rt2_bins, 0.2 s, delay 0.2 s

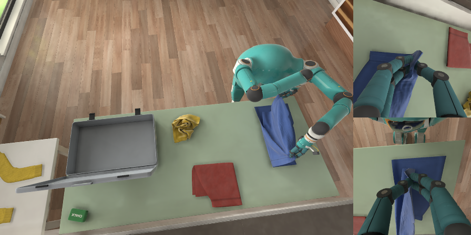R 283 38 217, -5 0 -100, -13 99 0, 0, tips 0 -6 146, 12 3 147, -12 5 148. L 699 21 196, 43 -21 -88, 15 -94 30, 0, tips 0 7 146, 12 -6 147, -12 -4 147. Base. Camera 953 -679 1269, -42 -1 -91, -3 100 0

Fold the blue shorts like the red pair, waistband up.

0 130 113 135 128 128 131 255 128 128 128 128 128 128 128 128 128 130 116 128 127 126 128 255 128 128 128 128 128 128 128 128 128 128 128 128
